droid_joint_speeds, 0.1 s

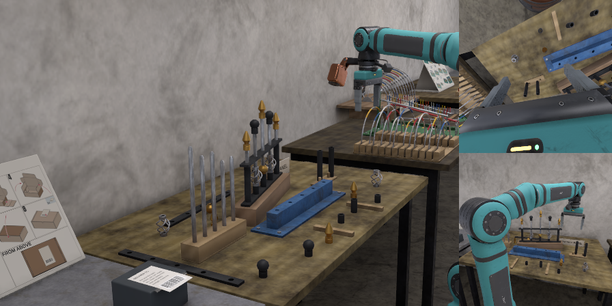R joints 20 -8 95 0 93 -20, 538 -177 1085, 0 0 -100, 0 100 0, 110. Base. Camera -494 1599 1410, 67 -70 -23, -73 -68 -3

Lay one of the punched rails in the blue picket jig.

[0.00, 0.00, 0.00, 0.00, 0.00, 0.00, 0.00, 0.000, 0.143, 0.00]
